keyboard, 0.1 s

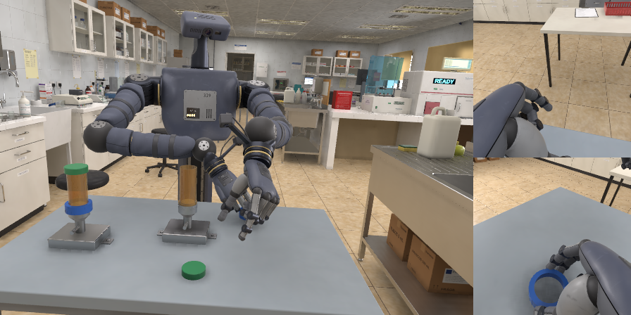R 55 375 885, 48 86 17, 34 0 -94, 50, tips 16 14 125, 24 78 125, 5 79 125, -10 42 56, -22 41 51. L 7 275 579, -47 85 -26, -48 0 88, 47, tips 15 -4 124, 15 -89 125, 6 -43 74, -10 -40 66, -21 -39 60. Base. Camera 408, 1 24 97, 100 -5 0

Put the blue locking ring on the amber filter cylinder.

R> a6 r16 w7 q3 x15 L> x1
